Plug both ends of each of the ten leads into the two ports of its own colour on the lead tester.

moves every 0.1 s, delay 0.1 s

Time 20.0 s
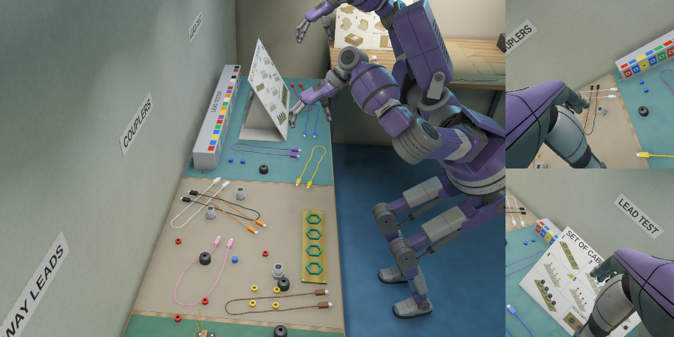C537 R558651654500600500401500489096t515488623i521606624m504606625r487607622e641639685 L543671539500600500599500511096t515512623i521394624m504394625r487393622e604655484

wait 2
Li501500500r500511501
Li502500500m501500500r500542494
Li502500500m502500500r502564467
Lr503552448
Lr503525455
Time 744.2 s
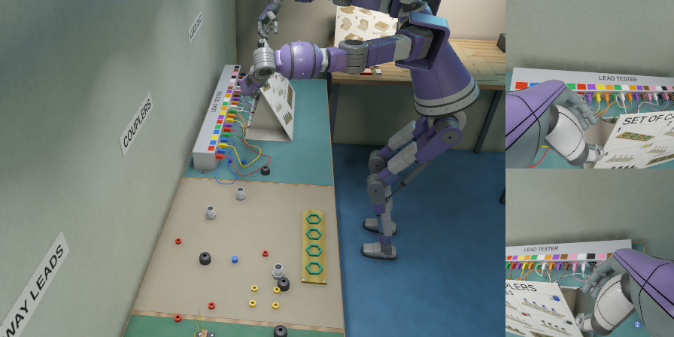C537 R519674733526563427413549511030t515524624i524569625m506569625r490540566e602637757 L504675600542561567586450491030t515476625i524431625m506431626r490460566e578637579

done
